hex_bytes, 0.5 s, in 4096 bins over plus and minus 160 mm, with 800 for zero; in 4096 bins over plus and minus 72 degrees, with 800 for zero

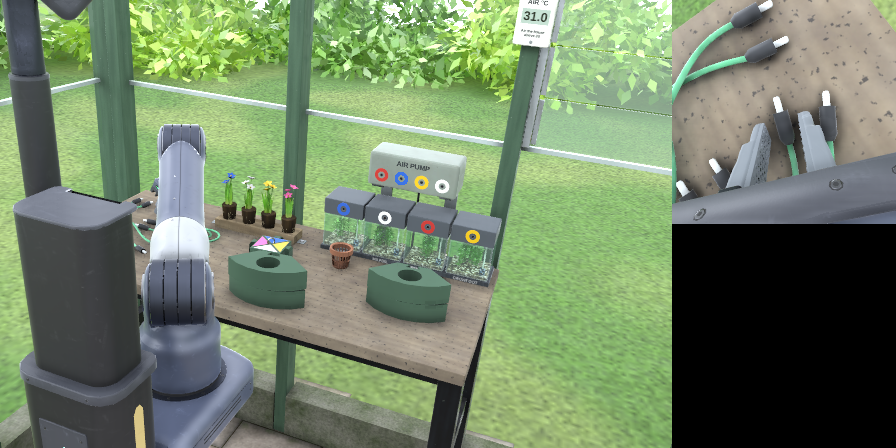R -438 728 1662, -38 88 29, 62 0 79, 29. Base. Camera 746, 3 41 91, 100 -7 0

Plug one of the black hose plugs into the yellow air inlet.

80380C8247FB8327FDBBD800800800
